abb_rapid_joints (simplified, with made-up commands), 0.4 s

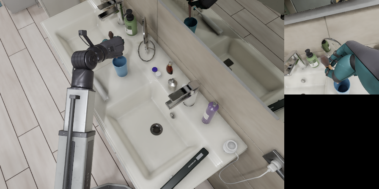R joints 0 113 119 156 59 -91, 791 -48 222, 70 26 -66, 35 -94 0, 13, tips 15 32 122, 24 60 122, 7 60 124, -8 28 64, -17 31 57. Torso joints 518. Camera 166 -280 985, 44 10 -89, 10 -99 -6
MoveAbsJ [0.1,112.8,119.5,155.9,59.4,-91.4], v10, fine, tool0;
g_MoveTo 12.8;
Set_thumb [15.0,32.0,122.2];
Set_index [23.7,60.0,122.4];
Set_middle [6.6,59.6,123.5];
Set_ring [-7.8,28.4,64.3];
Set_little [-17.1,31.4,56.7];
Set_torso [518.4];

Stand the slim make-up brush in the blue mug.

MoveAbsJ [0.4,111.9,119.4,156.0,59.8,-92.2], v20, fine, tool0;
g_MoveTo 0.0;
Set_thumb [16.0,42.4,118.9];
Set_index [23.4,55.9,121.3];
Set_middle [6.1,53.3,121.1];
Set_ring [-7.9,28.4,63.0];
Set_little [-16.6,31.5,57.4];
